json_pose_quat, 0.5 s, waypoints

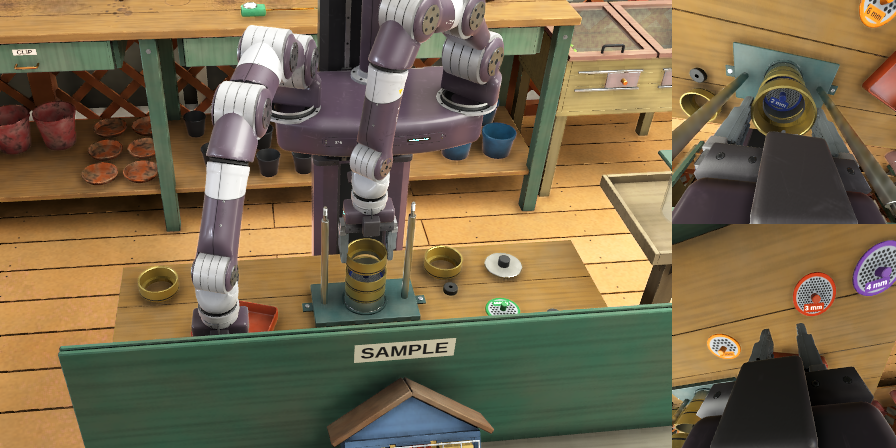R 517 -344 81, 0 1 -100, -5 -100 -1, 36. L 305 -56 143, 0 0 -100, 0 -100 0, 83. Base. Camera 1502 -272 1168, -78 10 -62, 11 99 2
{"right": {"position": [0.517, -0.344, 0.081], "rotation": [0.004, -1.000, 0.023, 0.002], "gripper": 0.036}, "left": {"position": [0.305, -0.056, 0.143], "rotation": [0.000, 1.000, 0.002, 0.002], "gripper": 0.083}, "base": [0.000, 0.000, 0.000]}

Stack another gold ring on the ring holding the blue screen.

{"right": {"position": [0.539, -0.407, 0.060], "rotation": [0.001, -1.000, 0.000, 0.000]}, "left": {"position": [0.303, -0.056, 0.143], "rotation": [0.000, 1.000, 0.002, 0.000], "gripper": 0.073}}
